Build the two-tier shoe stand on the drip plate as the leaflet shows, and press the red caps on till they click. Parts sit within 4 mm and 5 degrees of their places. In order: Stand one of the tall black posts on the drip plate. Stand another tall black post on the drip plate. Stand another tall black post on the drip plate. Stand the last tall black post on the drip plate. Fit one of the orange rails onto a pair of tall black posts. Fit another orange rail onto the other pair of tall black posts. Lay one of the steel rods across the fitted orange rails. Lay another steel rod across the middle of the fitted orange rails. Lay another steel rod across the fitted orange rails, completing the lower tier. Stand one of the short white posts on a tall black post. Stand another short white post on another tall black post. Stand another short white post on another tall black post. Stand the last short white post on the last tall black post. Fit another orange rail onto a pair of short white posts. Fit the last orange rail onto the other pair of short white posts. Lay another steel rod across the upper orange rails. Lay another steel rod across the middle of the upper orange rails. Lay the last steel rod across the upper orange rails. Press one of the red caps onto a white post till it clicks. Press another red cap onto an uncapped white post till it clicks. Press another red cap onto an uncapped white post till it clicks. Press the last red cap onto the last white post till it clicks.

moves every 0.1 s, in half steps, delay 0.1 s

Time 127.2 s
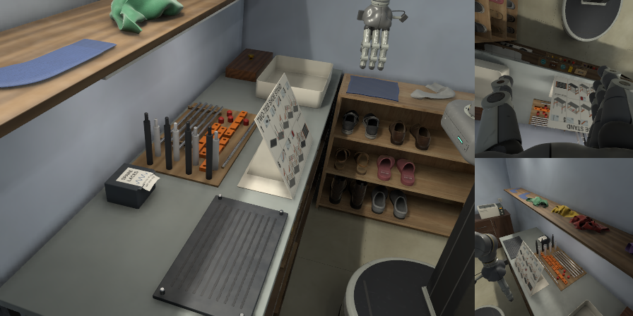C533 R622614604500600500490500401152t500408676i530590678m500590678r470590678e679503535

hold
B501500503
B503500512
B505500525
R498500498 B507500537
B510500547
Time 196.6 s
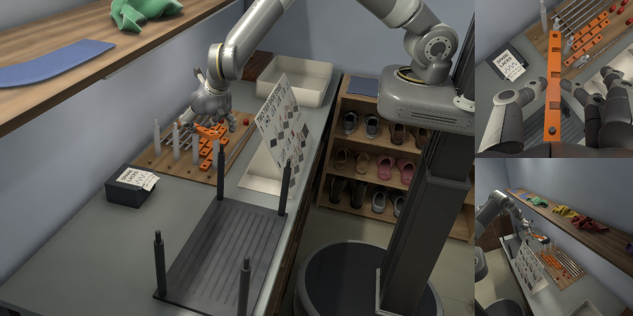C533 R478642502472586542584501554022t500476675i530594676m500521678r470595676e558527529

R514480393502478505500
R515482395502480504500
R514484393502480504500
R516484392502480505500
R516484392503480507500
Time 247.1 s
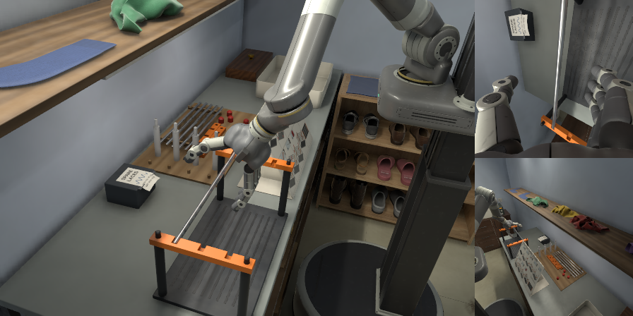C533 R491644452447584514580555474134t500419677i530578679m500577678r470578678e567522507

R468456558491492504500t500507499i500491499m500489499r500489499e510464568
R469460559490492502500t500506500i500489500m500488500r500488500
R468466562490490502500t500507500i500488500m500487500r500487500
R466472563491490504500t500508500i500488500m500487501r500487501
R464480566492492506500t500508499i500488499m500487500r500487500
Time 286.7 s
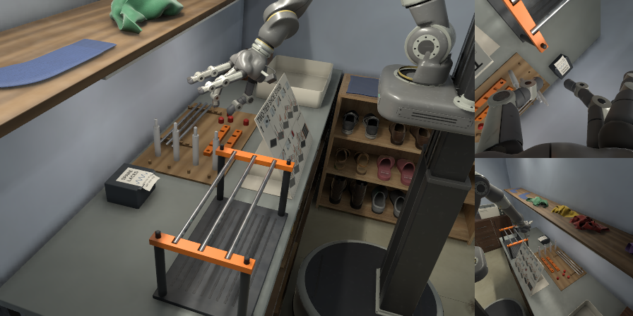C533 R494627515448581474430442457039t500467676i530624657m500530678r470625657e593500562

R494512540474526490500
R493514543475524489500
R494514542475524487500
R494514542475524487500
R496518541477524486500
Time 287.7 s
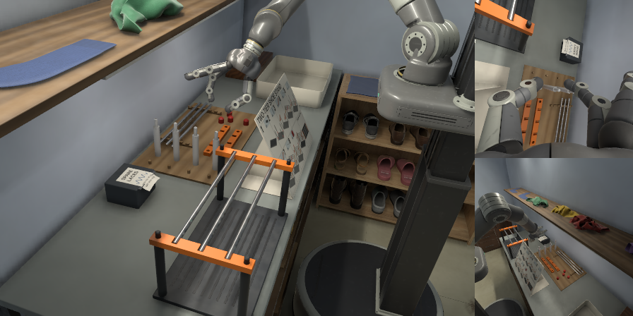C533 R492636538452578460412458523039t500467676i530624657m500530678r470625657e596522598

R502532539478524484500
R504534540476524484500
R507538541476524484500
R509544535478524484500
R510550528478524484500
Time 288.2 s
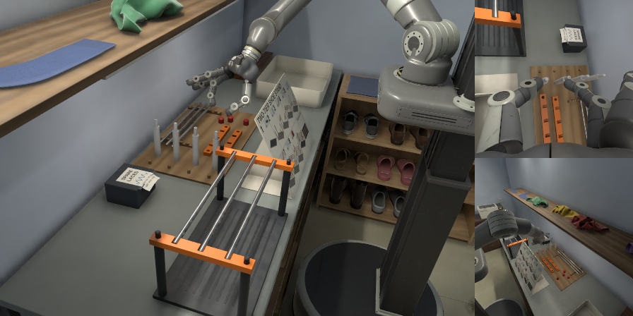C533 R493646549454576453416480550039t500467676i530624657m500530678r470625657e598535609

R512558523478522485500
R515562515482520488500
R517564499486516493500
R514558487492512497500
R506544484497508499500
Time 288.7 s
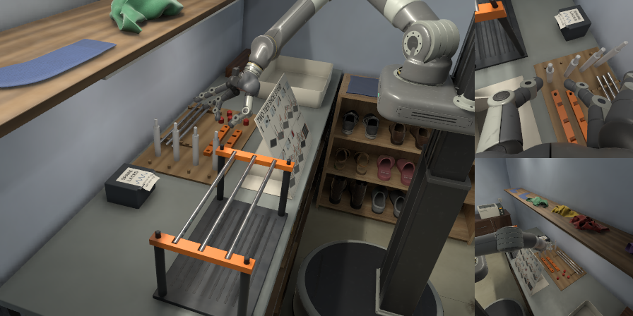C533 R497662552454572449425499566039t500467676i530624657m500530678r470625657e599549617

R499528487
R496516491500500500500
R495506493
hold
R500500500
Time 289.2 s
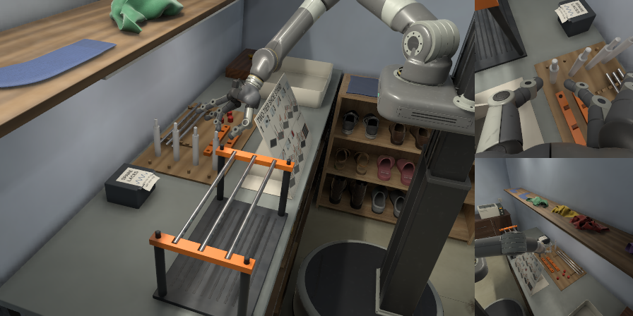C533 R496668549453572449427500568039t500467676i530624657m500530678r470625657e596552616

hold
hold
R492516491
R480532480
R475538474500502500500
R476538476
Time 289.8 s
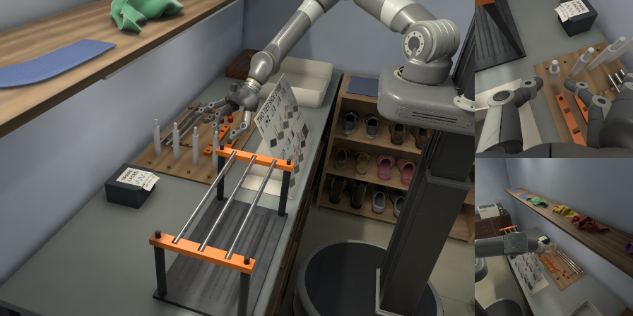C533 R493672546453572449427500568039t500467676i530624657m500530678r470625657e591557615

R482532479
R485526485
R492514491
hold
hold
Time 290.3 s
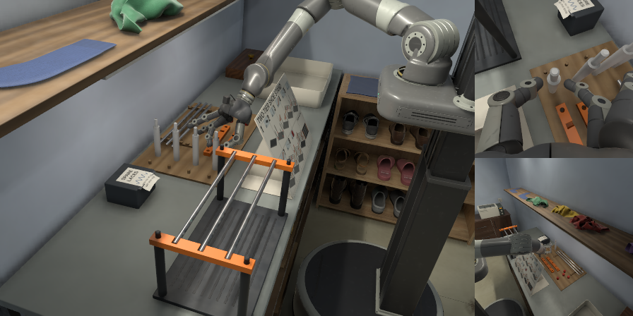C533 R489679542452572449427500569039t500467676i530624657m500530678r470625657e585562613

hold
Rt500504500m500496500
Rt500511500m500489500
Rt500511500m500489500
Rt500511500m500489500
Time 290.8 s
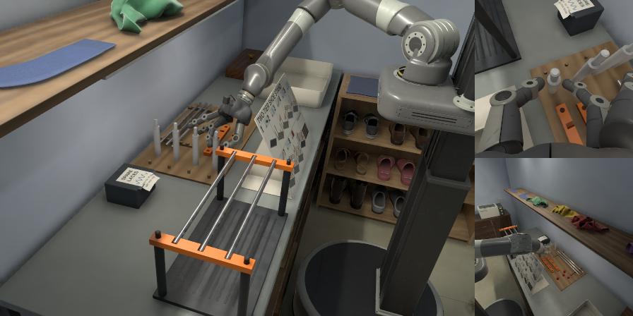C533 R489679542452572449427500569024t500475676i530624657m500522678r470625657e585562613

Rt500502499m500497499r500499501
Rt500504498i500496504m500493497r500495504
Rt500506497i500493506m500489495r500493506
Ri500493506r500493506
R500498500i500492506m500490497r500492506
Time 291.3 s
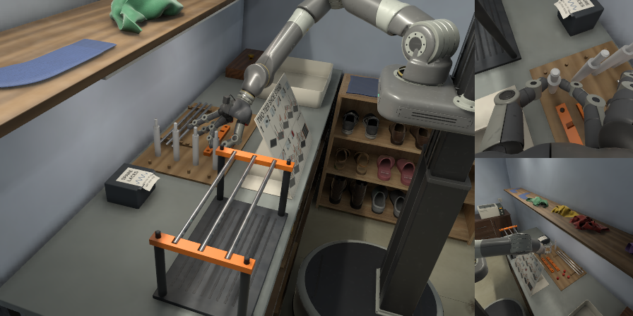C533 R489679542452572449427500569017t500478675i530619662m500518677r470619662e585562613

R500488500i500492506r500492506
R500478500i500492506r500492506
R500468500i500492505r500492505
R500464500i500492505r500492505
R500466500
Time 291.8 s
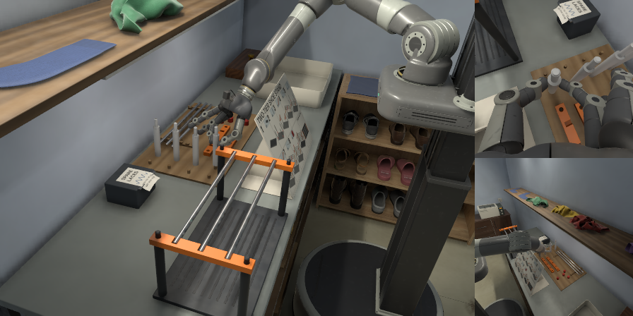C533 R489672542452572450427500569017t500478675i530607670m500518677r470607671e587556612

R502474499i500493504r500493504
R500486500
hold
R500498500i500497501r500497501
hold
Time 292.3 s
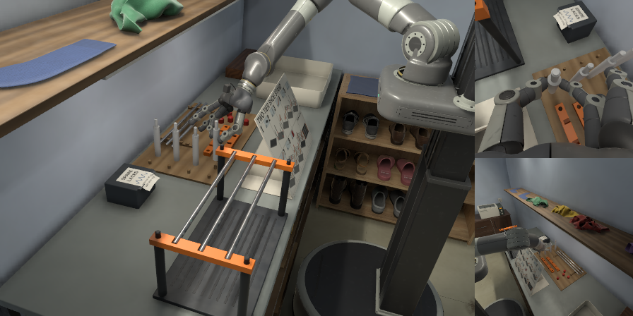C533 R489669542452572449427500569017t500478675i530600674m500518677r470600674e588553612

Ri500497501r500497501
Ri500496501r500496502
R498494496
R496480491
R494460481503502503500
R492440471506502504500
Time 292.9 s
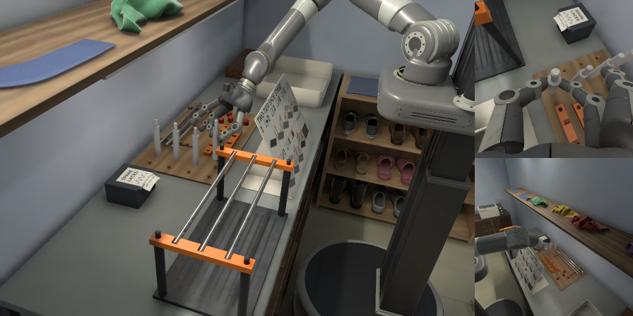C533 R489666541452572450428499569017t500478675i530595676m500518677r470595677e587549610

R490428457505502502500
R487426440505504502500
R485432426
R483440416503502501500
R483450411
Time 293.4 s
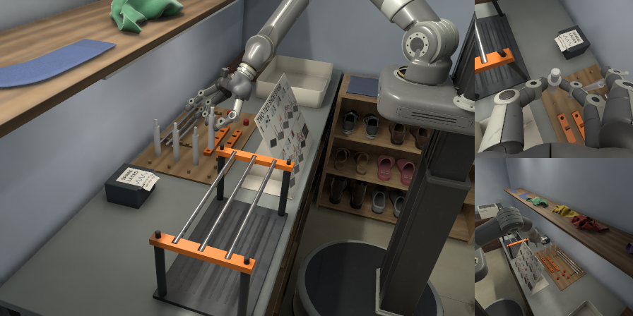C533 R485647526449573454429495571017t500478675i530595676m500518677r470595677e582528593

R483456407501502502500
R484462404
R483464402
R482466403
R482466403498500501500
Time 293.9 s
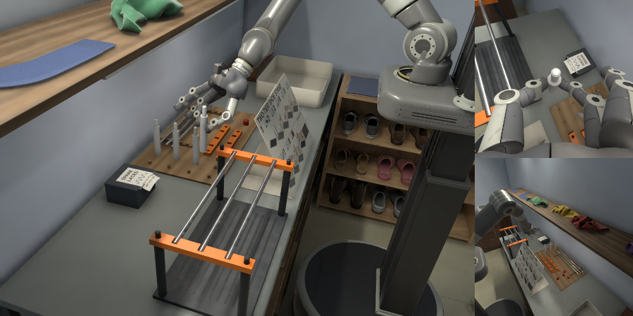C533 R481636500448573455430494571017t500478675i530595676m500518677r470595677e575517570

R483468402
R483468402500502500500
R485470402500502500500
R484470400
R483472402498502501500
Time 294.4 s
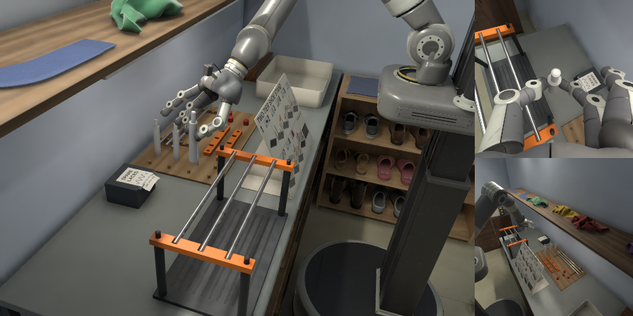C533 R476628472448572455431495572017t500478675i530595676m500518677r470595677e572512545

R483472402497502499500
R483472402
R483472401
R483476401
R483478401498502501500
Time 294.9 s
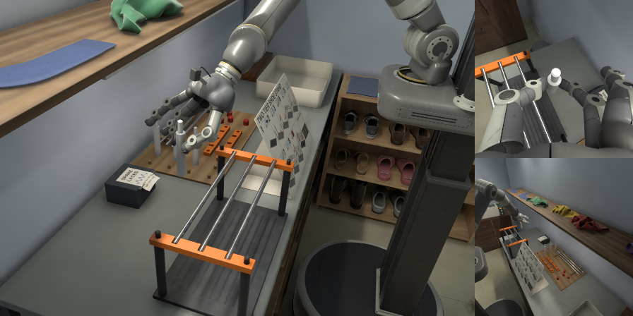C533 R471620445448572454431496573017t500478675i530595676m500518677r470595677e572512519

R484480400e505520417
R484484400e505528417
R484492404498500501500e504534420
R485500411e502538425
R487512427498502501500e497540438
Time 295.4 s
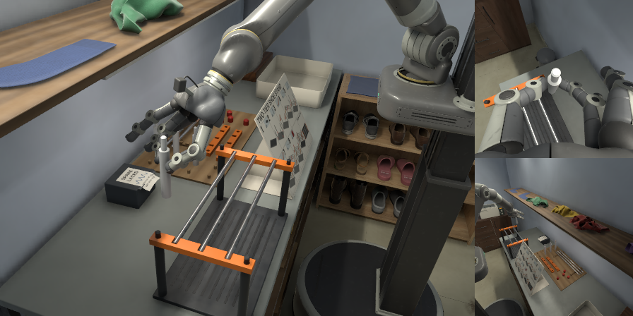C533 R466616418448572454432498573017t500478675i530595676m500518677r470595677e573520497

R492526447
R494532467
R495532485
R498526495
R499516498
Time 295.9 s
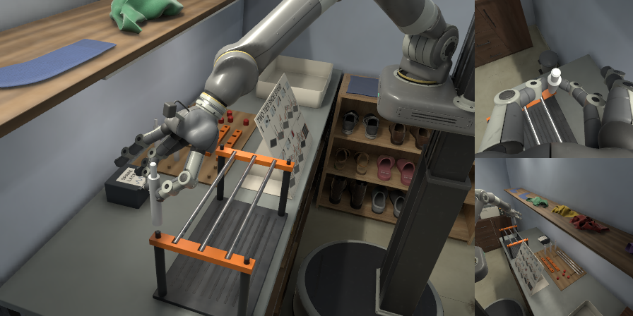C533 R464624407448572454432498574017t500478675i530595676m500518677r470595677e571528489

hold
R503502501
hold
hold
hold
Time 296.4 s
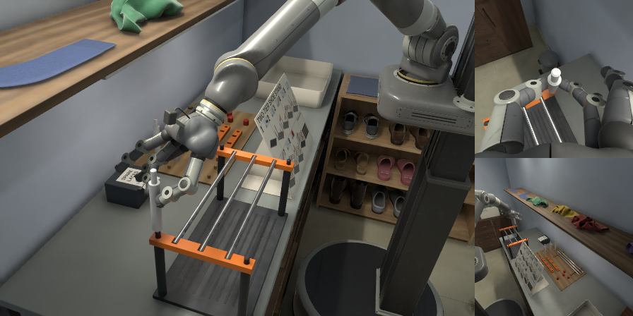C533 R464625406447571454432498574017t500478675i530595676m500518677r470595677e571528489

R501506502
R501512502
R501518502
R501518502
hold
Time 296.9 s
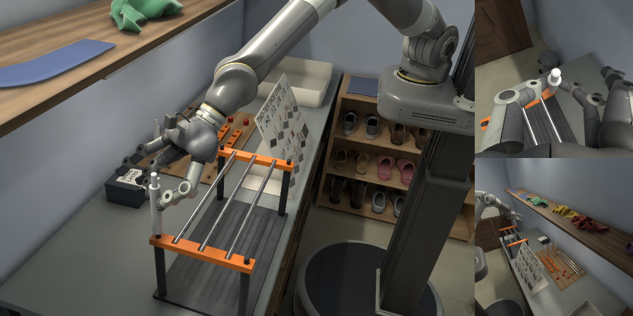C533 R465629407447571454432498574017t500478675i530595676m500518677r470595677e570530489

hold
R500500500
hold
R500502500
R501508502
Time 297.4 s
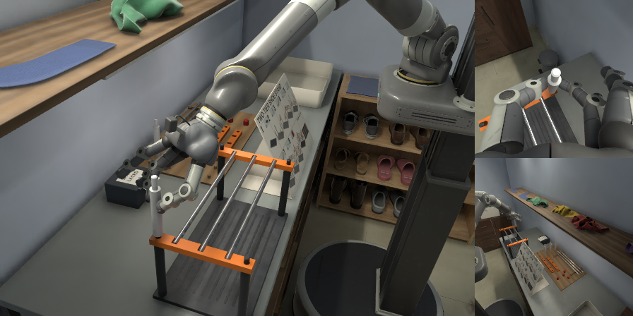C533 R464630407447571454432498574017t500478675i530595676m500518677r470595677e570530489

R501516502
R500514500
hold
hold
R501500502t500504499m500492497
R501500502t500501500m500497499
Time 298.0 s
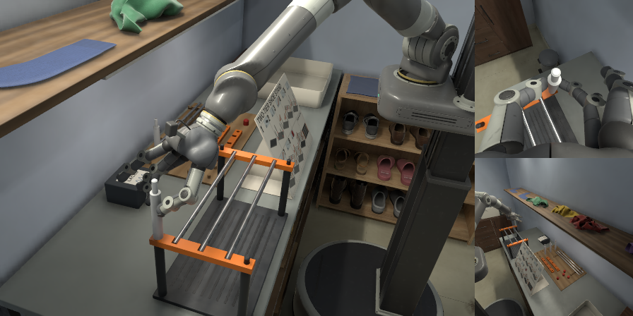C533 R465632407447571454432498574017t500478675i530595676m500518677r470595677e569531489

R501498502t500499500m500501500
R503496503t500498500m500502500
R510488509t500497500m500503500
R518476516t500496500m500504500
R524464524t500492500i500513493m500509500r500515492
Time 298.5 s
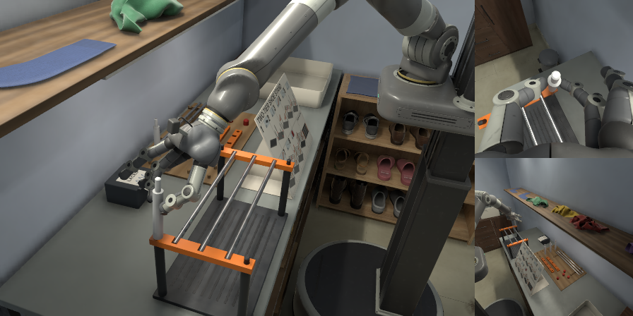C533 R467629409447571454432498574023t500475675i530595676m500522678r470595677e571527491

R529460531t500494500i500520489r500517491
R533464545501500497500r500517490
R531472561501502497500t500498500i500517489r500514490
R529484581499504498500i500512491r500512491
R525496596499504498500t500499501i500509493r500511491
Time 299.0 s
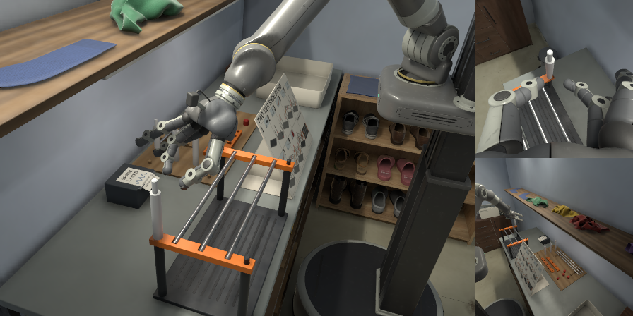C533 R475621423447571455434498575037t500469675i530620661m500529678r470618663e576514503

R521506602499504498500
R517514604499504498500
R514522605499504498500i500501499r500503497
R511524604499506498500
R511526604499506498500r500504496
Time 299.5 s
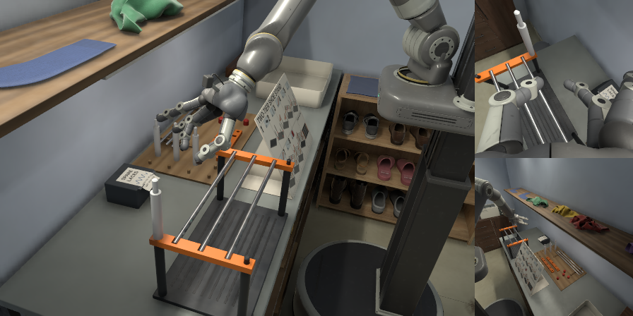C533 R480625452445572457437499578038t500468676i530624657m500529678r470622660e575508526

R510528603499504498500
R508530603499504498500r500504496
R508530603499506498500
R507530602500506500500
R509530601500506500500
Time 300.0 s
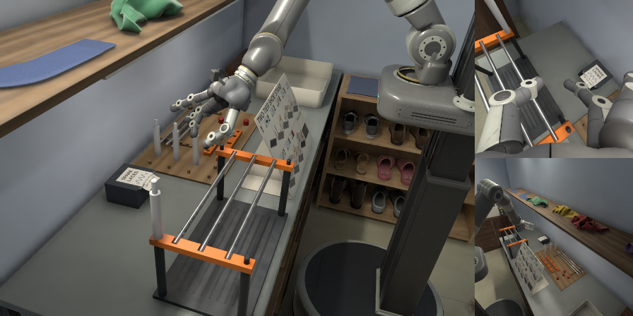C533 R482633480443572460442500581038t500468676i530624657m500529678r470622660e574511550

R507530602499506498500
R507532602499504498500
R507532602499504498500
R508532603498506501500
R507534602498506501500
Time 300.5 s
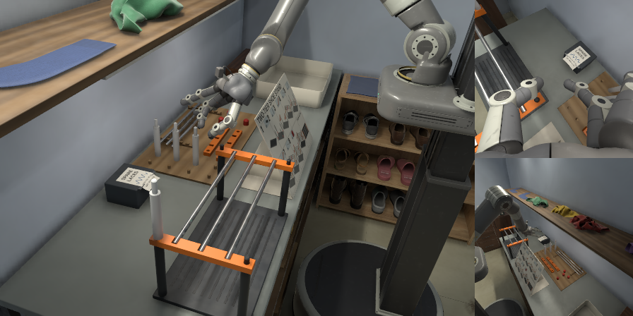C533 R484641508442572462446500584038t500468676i530625657m500529678r470622660e577518574

R508534602500506500500
R507536602500506500500
R509538599498506501500
R506540598498506501500
R507544595500506500500
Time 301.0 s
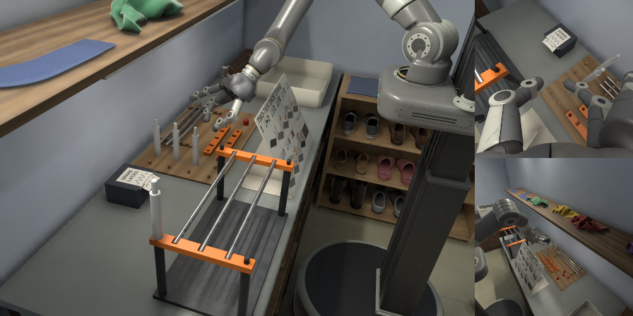C533 R486652536439571465451501587038t500468676i530625657m500530678r470622660e584529596

R505550585501506502500e522550556
R502554574499506503500e517556549
R494554551499506503500e503556536
R485550531
R481542511
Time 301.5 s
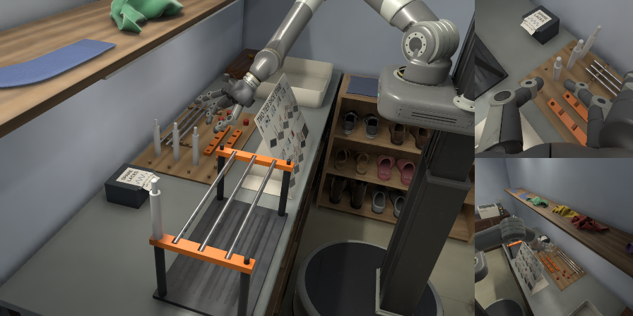C533 R485666553436570467455501589038t500468676i530625657m500530678r470622660e587544608

R479532498
R485518496
R492508497501502502500
hold
hold
